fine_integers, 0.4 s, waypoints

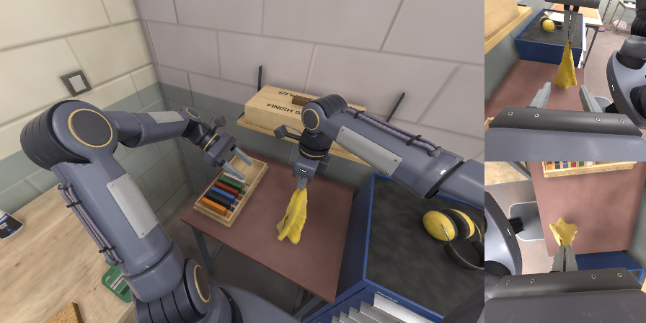R 437 66 335, 0 0 -100, 100 0 0, 2. L 423 239 321, 8 -85 -53, -100 -9 0, 56. Base. Camera 44 41 776, 62 34 -70, 48 -88 0
43732,6592,33470,22243,22149,-19,165,42304,23944,32067,16843,-15452,9423,5577,0,0,0

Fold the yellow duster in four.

43735,6593,33473,22231,22162,-21,24,42306,23944,32063,16843,-15452,9422,5577,1,4,1
